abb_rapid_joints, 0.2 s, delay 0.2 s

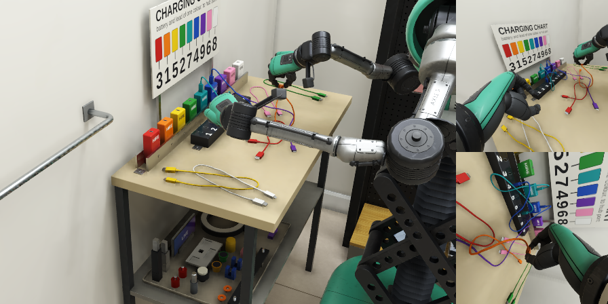R joints 23 6 -44 107 -30 -98 12, 471 -80 117, 13 -58 -80, 98 19 1, 3, tips 15 34 124, 16 60 126, 6 45 62, -10 43 56, -22 42 50. L joints 0 58 2 95 121 -56 -44, 464 301 162, 7 -62 -78, -79 45 -42, 14, tips 15 -26 124, 15 -68 125, 6 -44 74, -10 -40 66, -22 -39 60. Torso joints 309. Base. Camera 32 1378 744, 33 -80 -50, -92 -40 4
T_ROB_R: MoveAbsJ [22.9,5.8,-44.5,107.4,-30.3,-97.5,11.7], vmax, fine, tool0;
T_ROB_R: g_MoveTo 3.3;
T_ROB_R: Set_thumb [14.7,33.9,124.1];
T_ROB_R: Set_index [15.5,59.6,125.9];
T_ROB_R: Set_middle [6.4,44.9,62.4];
T_ROB_R: Set_ring [-9.9,43.0,55.8];
T_ROB_R: Set_little [-21.8,41.7,50.5];
T_ROB_L: MoveAbsJ [0.2,58.4,1.6,94.7,121.4,-55.6,-44.2], vmax, fine, tool0;
T_ROB_L: g_MoveTo 14.3;
T_ROB_L: Set_thumb [15.3,-26.3,124.5];
T_ROB_L: Set_index [15.3,-67.6,125.3];
T_ROB_L: Set_middle [6.2,-43.6,74.0];
T_ROB_L: Set_ring [-9.6,-40.2,66.2];
T_ROB_L: Set_little [-21.7,-39.0,60.1];
Set_torso [308.6];
Set_base [0.0,0.0,0.0];

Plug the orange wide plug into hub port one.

T_ROB_R: MoveAbsJ [29.5,-2.7,-50.1,98.8,-25.3,-100.6,22.8], vmax, fine, tool0;
T_ROB_R: g_MoveTo 0.0;
T_ROB_R: Set_thumb [16.1,46.7,120.2];
T_ROB_R: Set_index [17.5,46.5,121.9];
T_ROB_R: Set_middle [6.4,44.9,62.2];
T_ROB_R: Set_ring [-10.1,43.2,55.7];
T_ROB_R: Set_little [-21.5,41.7,50.4];
T_ROB_L: MoveAbsJ [0.4,58.3,1.4,94.5,121.3,-55.6,-44.2], vmax, fine, tool0;
T_ROB_L: g_MoveTo 13.9;
T_ROB_L: Set_thumb [15.2,-26.4,124.5];
T_ROB_L: Set_index [14.6,-66.9,125.2];
T_ROB_L: Set_middle [6.6,-43.6,74.1];
T_ROB_L: Set_ring [-9.7,-40.2,65.3];
T_ROB_L: Set_little [-21.6,-39.0,60.0];
Set_base [0.0,0.1,0.0];
